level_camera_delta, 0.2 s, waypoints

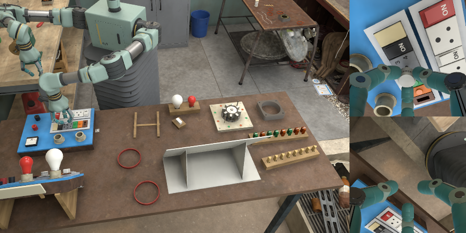R -709 900 1144, 0 100 -1, 91 0 41, 32, tips 0 -24 147, 21 12 146, -21 12 146. L -528 1000 908, 1 100 -1, -26 1 97, 19, tips 0 16 146, 16 -9 146, -16 -10 146. Base. Camera 1903, 0 73 68, 100 -1 0

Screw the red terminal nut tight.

R500503510501495500500t500499500i500499500m500501500 L499505499500500501485t501490496i486507493m512505494 B500500500
